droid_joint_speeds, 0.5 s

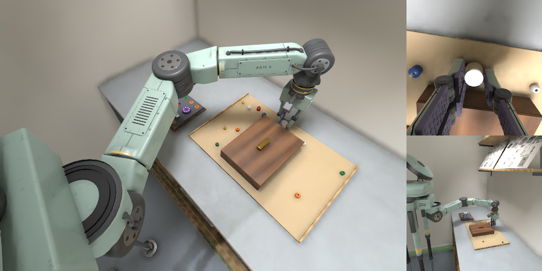R joints -43 98 87 81 -97 -94 -53, 812 18 42, 0 0 -100, 24 -97 0, 23. Torso joints 592. Base. Camera 330 -181 587, 32 48 -81, 81 -59 -3

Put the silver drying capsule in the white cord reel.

[0.00, 0.09, -0.12, -0.04, -0.07, -0.14, 0.02, 1.00, 0.000, 0.000, 0.000, 0.000]
